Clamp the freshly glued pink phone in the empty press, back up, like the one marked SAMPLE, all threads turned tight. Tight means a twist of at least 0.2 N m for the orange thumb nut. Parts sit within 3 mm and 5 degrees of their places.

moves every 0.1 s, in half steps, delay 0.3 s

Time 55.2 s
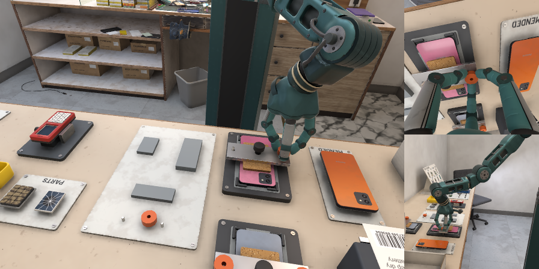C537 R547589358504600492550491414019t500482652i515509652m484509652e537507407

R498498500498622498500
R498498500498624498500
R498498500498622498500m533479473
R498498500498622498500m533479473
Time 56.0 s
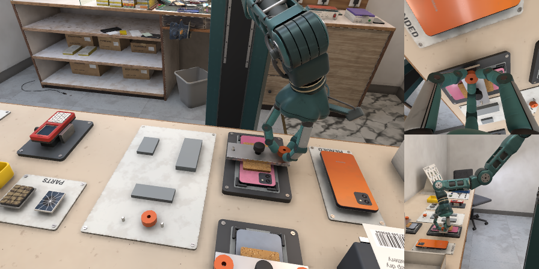C537 R547589358491600498408491462019t500482652i515509652m484509652e527516416

R498498502496622500500m533479473
R498498502496620500500m533479473
R498498502498616500500m533479473
R498498502496596500500m533479473
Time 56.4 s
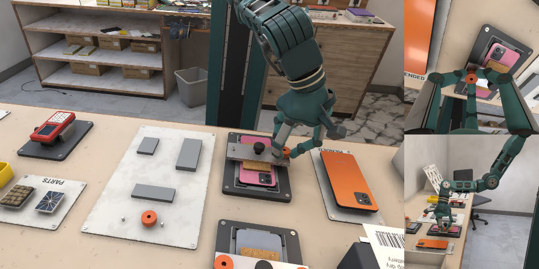C537 R547589358492600505411490544019t500482652i515509652m484509652e526522427

R500498500496570500500m533479473
R500498500498540500500m533478473
R500498500498516500500m533478473
Rm533478473
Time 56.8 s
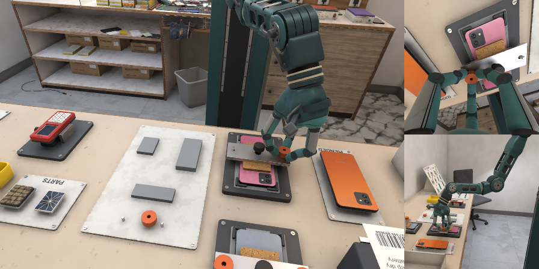C537 R547589358497600509461491592019t500482652i515509652m484509652e527525433

Rm533478473
Rt499527484m533478473
Rt499527484m533478473
R500496500m533478473
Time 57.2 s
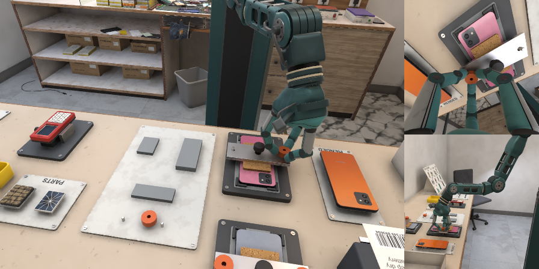C537 R547589358497600508464491593019t500482652i515509652m484509652e527525434

Rm533478473
Rt499528484m533478473
Rt499527484m533478473
Rt499527484m533478473
Rt499527484m533478473
R500494500t500516492i481489488m520486487
R500492500t500502499i498499499m502499499
R500490500500494500500t500499500i501500500m499500500
R502488500500478500500t500499500i501501500m499500500
R502490502500452500500t500499499i501501499m499500499
R500496502502418500500t500498499i501501499m499501499
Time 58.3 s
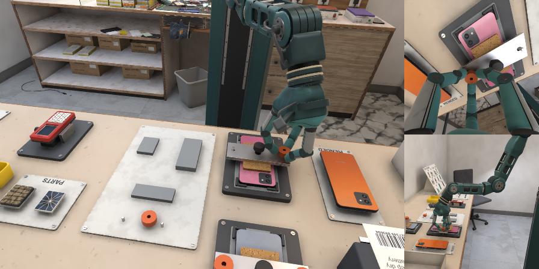C537 R547588358497600508461492592024t500480652i517510653m482510653e527525434

R498502502502392500500t500495500i504503500m496503500
R500502500500380500500t500494500
R500500500500376500500t500497500
R500500500500374500500i502501500
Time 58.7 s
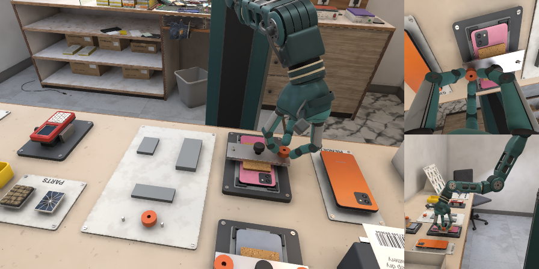C537 R547588358492600505416491554030t500476652i520511652m480512652e526524430

R500500500500374498500t500501501
R500500500500374498500
R498500500500376500500
R500500500500376500500
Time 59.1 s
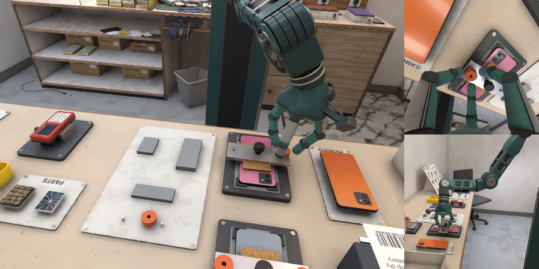C537 R547588358491600498402491480035t500474652i522513652m478513653e526519420

R500498500502376500500
R500498500502376500500
R500498502500376500500
R500500502500374500500
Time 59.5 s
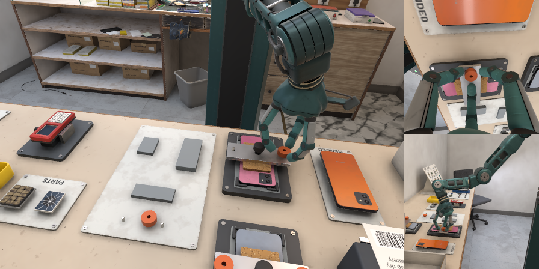C537 R546588358496600492453491412035t500474653i522513652m478513653e530511409

R500500500500374500500
R500500498500374500500
R500500500500376502500
R500500500500376502500
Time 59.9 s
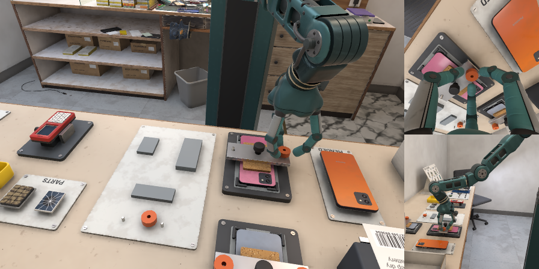C537 R547588358504600492537491408035t500474653i522513652m478513653e535507407

R500500500500376502500
R500500500500374500500
R500500502500374500500
R498500502500376500500
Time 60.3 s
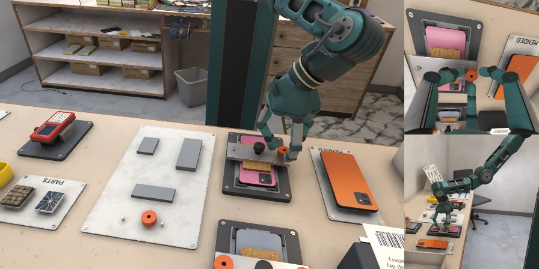C537 R547588357509600497595491469035t500474653i522513652m478513653e537513414

R500500502500376500500
R500500500498376500500
R500500500498376500500
R500500500500378500500
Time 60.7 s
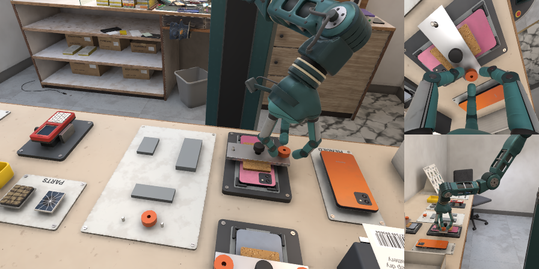C537 R547588358507600506577490563035t500474653i522513652m478513653e535520425

R500500500500388500500
R500500498498412500500
R498500498498438500500
R498500500500468500500
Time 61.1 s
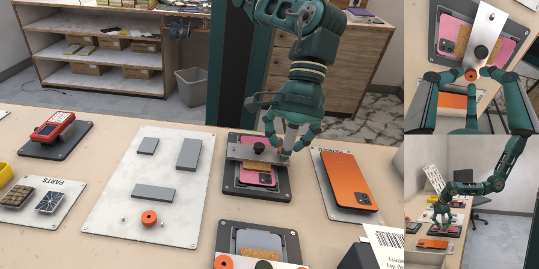C537 R547588358501600510516490598035t500474653i522513652m478513653e530524433

hold
hold
hold
hold
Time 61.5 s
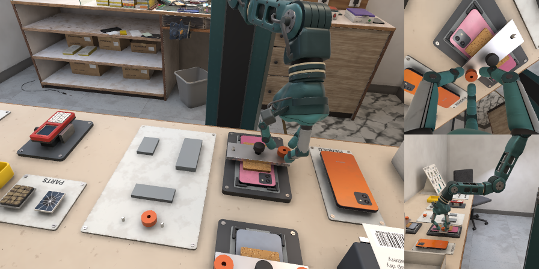C537 R547588358499600509488491599035t500474653i522513652m478513653e528525434

hold
R500502500
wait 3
R500506500t500505500i497498501m504498500
R500510500t500506500m505497500
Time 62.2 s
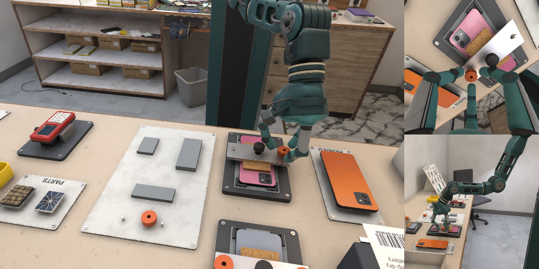C537 R547588358499600509488491599035t500474653i522513652m478513653e528525434

R500508500500508500500t500506500i496498500m505497500
R500502500498518500500t500506500i494497500m505497500
R498500502500538500500t500500499i495497499m501500499
R498502502500560500500t500502499i498499499m502499499
R498502502500588500500t500514494i487492493m515491492
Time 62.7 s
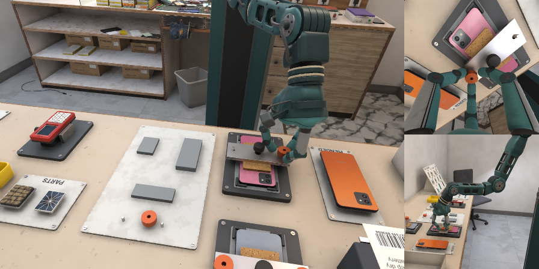C537 R547589357499600509491491599025t500480653i519511653m482511653e529525433

R500500502500608500500t500524488i476486484m527484483
R500500502500618500500t500530482i468481475m535479473
R500500502500622500500
R500498502500622500500i469482476m534480474
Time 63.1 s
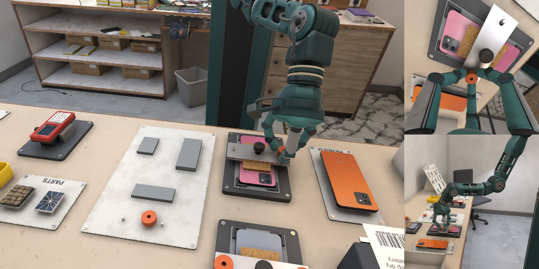C537 R547589358504600508538491592021t500481653i516509652m483510653e531523431

R500498502502622500500
R500498500502622500500t500528483
R500498500500622500500
R500498500500620500500
